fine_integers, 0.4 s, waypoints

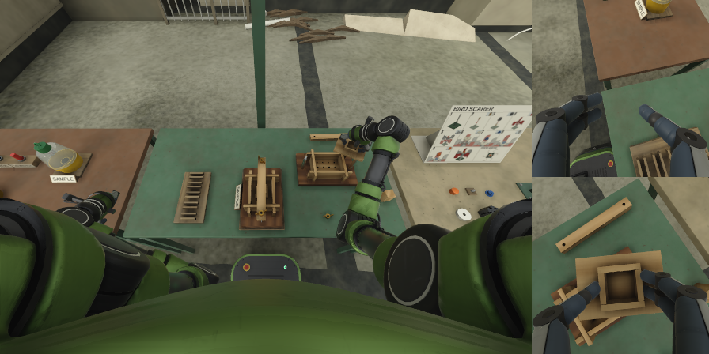R 620 -390 199, 32 -18 -93, -45 -89 2, 52, tips 0 -34 145, 12 35 146, -12 35 146. L 301 558 243, 16 51 -85, 95 -31 0, 50, tips 0 34 145, 12 -33 146, -12 -33 147. Base. Head 0 62. Camera 97 0 875, 47 0 -88, 0 -100 0
62049,-38981,19899,29044,-6910,5401,5234,0,-3435,14475,1151,3505,14630,-1152,3514,14600,30069,55799,24272,-22163,-16117,-6387,4981,0,3411,14534,1151,-3272,14637,-1152,-3287,14656,0,0,0,17,10804

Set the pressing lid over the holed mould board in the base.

60278,-31861,14585,30665,-345,5689,3755,0,-1495,14024,1151,1877,14332,-1152,2020,14335,30068,55822,24255,-22172,-16125,-6383,4997,0,3340,14526,1152,-3239,14626,-1151,-3225,14649,-15,-13,0,13,10803
